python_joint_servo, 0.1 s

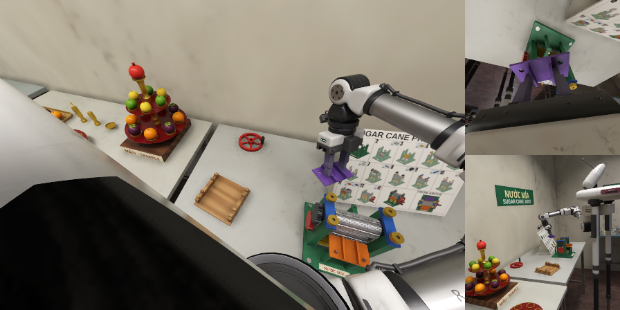R joints 49 110 -92 106 110 -106 1, 668 -27 247, -24 -30 -92, 81 -59 -1, 41. Torso joints 682. Base. Head 34 49. Camera 235 45 671, 54 37 -75, 57 -82 0
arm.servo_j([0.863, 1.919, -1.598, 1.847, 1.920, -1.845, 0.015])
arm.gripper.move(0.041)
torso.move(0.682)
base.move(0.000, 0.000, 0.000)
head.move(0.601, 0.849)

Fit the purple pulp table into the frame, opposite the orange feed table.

arm.servo_j([0.989, 1.913, -1.628, 1.788, 2.002, -1.830, 0.261])
arm.gripper.move(0.031)
